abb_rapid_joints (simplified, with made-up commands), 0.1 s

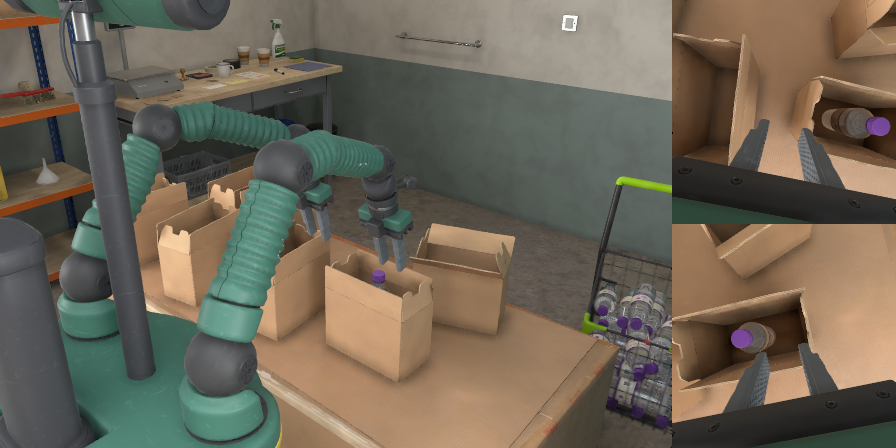R joints -13 30 -4 81 -1 54 10, 610 -116 307, 26 0 -97, 0 -100 0, 38. L joints 8 32 26 81 -21 56 22, 610 112 308, 26 0 -97, 0 -100 0, 38. Torso joints 615. Base. Camera -398 -856 978, 67 61 -42, 67 -74 -1
T_ROB_R: MoveAbsJ [-12.7,29.9,-4.0,81.3,-0.7,53.9,9.9], v10, fine, tool0;
T_ROB_R: g_MoveTo 37.8;
T_ROB_L: MoveAbsJ [8.0,32.0,26.3,81.4,-20.5,55.8,22.3], v10, fine, tool0;
T_ROB_L: g_MoveTo 37.8;
Set_torso [614.6];
Set_base [0.0,0.0,0.0];

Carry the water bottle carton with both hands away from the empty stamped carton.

T_ROB_R: MoveAbsJ [-12.9,30.0,-4.0,81.2,-0.8,54.0,10.1], v150, fine, tool0;
T_ROB_L: MoveAbsJ [8.2,32.0,26.3,81.4,-20.4,55.7,22.1], v150, fine, tool0;
Set_base [2.5,-28.1,0.1];
